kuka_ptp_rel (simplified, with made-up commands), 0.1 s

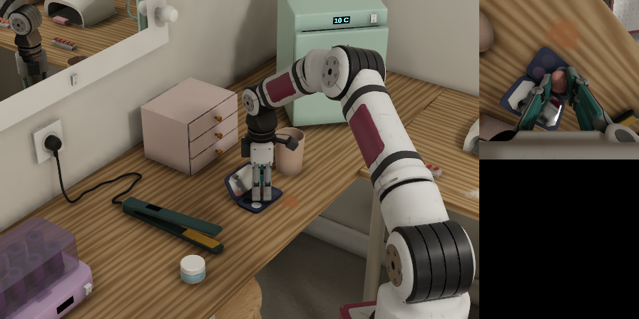R joints 87 63 20 68 -23 53 -56, 434 -638 34, 0 1 -100, 14 99 1, 26. Torso joints 384. Camera 728 900 1133, -13 -83 -54, -99 16 -1

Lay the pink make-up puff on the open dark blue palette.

GRIP(25.4)
